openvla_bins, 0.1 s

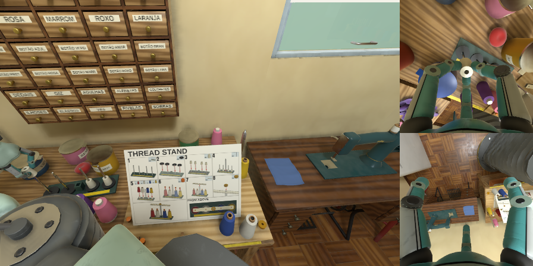R 457 112 72, 0 77 64, -82 -36 43, 142, tips 0 -82 147, 71 41 147, -71 41 147. L -658 140 629, -3 63 78, 34 -72 60, 21, tips 0 18 146, 17 -9 146, -16 -9 146. Base. Camera 1537, 0 -76 -65

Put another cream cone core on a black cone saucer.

128 128 128 128 128 128 255 128 128 128 128 128 128 128 128 128 128 130 129 128 128 128 11 128 128 128 128 128 128 128 128 128 128 128 128
